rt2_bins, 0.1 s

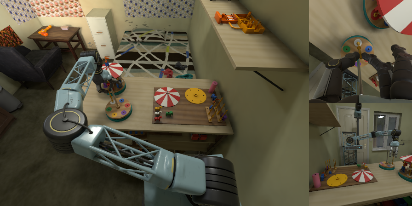R 706 482 191, 6 -6 -100, 64 -76 9, 3, tips 0 -14 175, 30 95 177, 0 12 178, -30 95 176. Camera 15 198 899, 61 -5 -79, -8 -100 0

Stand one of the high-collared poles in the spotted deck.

0 128 128 126 128 128 128 254 128 128 128 128 128 128 128 128 128 128 128 128
